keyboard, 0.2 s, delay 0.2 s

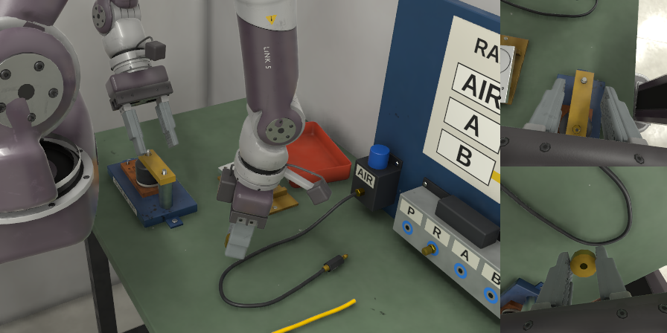R 1 576 675, -19 98 6, -5 5 -100, 30. L -137 521 848, 32 77 -54, -86 1 -50, 45. Base. Camera 1424, 2 55 83, 100 -3 0

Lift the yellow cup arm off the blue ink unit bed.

R> r6 w3 q8 l3 x30
